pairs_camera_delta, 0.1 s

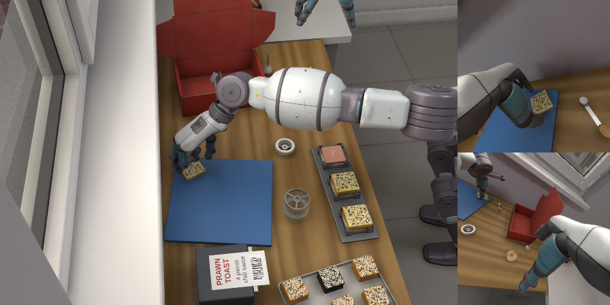R 271 -367 1509, 1 64 77, -99 -10 10, 119, tips 21 -14 152, 30 130 154, 6 130 155. L -94 24 1443, -2 64 77, 85 -40 35, 44, tips 22 -14 153, 22 -102 154, 9 -54 92. Base. Camera 1182, -1 -64 -77

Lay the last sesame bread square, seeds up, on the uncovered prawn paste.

R: position x=+0 y=+0 z=+0 | L: position x=-3 y=+0 z=+3 grip=-1 thumb thumb_x=+0 thumb_y=-1 thumb_z=+0 index index_x=+0 index_y=+0 index_z=+0 middle middle_x=+0 middle_y=+0 middle_z=+0
